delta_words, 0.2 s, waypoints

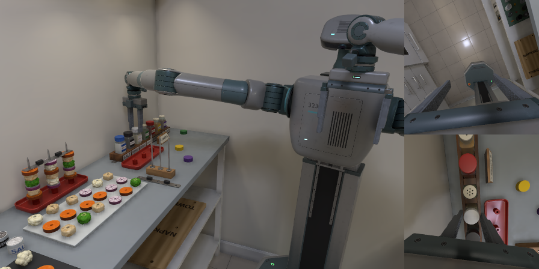R -333 454 1389, 0 100 0, 84 0 -54, 51. L 396 234 717, 0 100 0, -80 0 60, 128. Base. Camera 563, 1 32 95, 100 -2 0

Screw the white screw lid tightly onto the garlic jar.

R down 1 cw 4 open 7 L right 0 B500500500
